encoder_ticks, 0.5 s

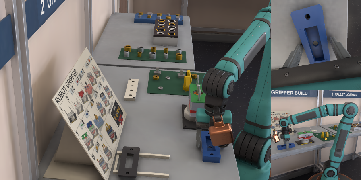R joints -48 -15 124 0 71 -32, 347 315 17, 0 0 -100, -98 18 0, 70. Camera 729 1506 798, -9 -90 -43, -100 9 3
1504,1878,3454,2046,2860,1686,70

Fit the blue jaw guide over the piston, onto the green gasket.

1504,1875,3441,2047,2876,1686,46
